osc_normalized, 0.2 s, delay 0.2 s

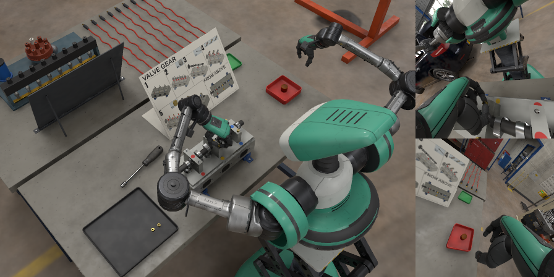R 473 -399 250, 0 0 -100, 97 -25 0, 23, tips 15 21 125, 15 73 125, 6 44 74, -10 40 66, -21 39 59. L 424 90 154, 0 -1 -100, 79 62 -1, 0, tips 18 -35 107, 19 -56 109, 6 -45 63, -11 -43 56, -22 -42 50. Base. Camera -263 698 1404, 47 -38 -80, -65 -76 -2

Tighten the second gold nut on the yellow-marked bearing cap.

[0.000, 0.000, 0.000, 0.000, 0.000, 0.000, 0.53, 0.000, 0.000, 0.000, 0.000, 0.000, 0.000, 0.000, 0.000, 0.000, 0.000, 0.000, 0.000, 0.000, 0.000, 0.000, 0.005, 0.001, -0.002, -0.001, 0.007, 0.215, 0.90, 0.000, 0.012, 0.003, 0.000, -0.017, -0.005, 0.000, 0.000, 0.000, 0.000, 0.000, 0.000, 0.000, 0.000, 0.000, 0.000, 0.000, 0.000]
